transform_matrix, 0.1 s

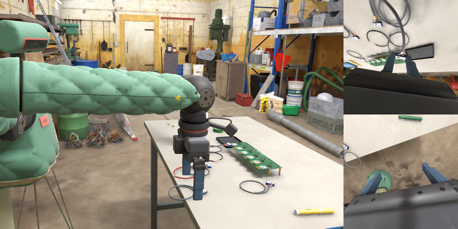R 637 -624 187, 0 0 -100, 0 -100 0, 110. L 856 81 129, 42 -28 -86, 56 83 0, 29. Camera 488 -1224 507, 16 96 -25, 99 -16 2
right matrix: 1.000 0.001 -0.001 0.637 0.001 -1.000 0.002 -0.624 -0.001 -0.002 -1.000 0.187; gripper: 0.110
left matrix: -0.718 0.555 0.419 0.856 0.480 0.832 -0.280 0.081 -0.504 0.000 -0.864 0.129; gripper: 0.029

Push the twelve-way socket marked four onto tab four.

right matrix: 1.000 0.001 -0.001 0.637 0.001 -1.000 0.001 -0.624 -0.001 -0.001 -1.000 0.185
left matrix: -0.751 0.503 0.428 0.818 0.433 0.864 -0.257 0.064 -0.499 -0.007 -0.866 0.172; gripper: 0.000
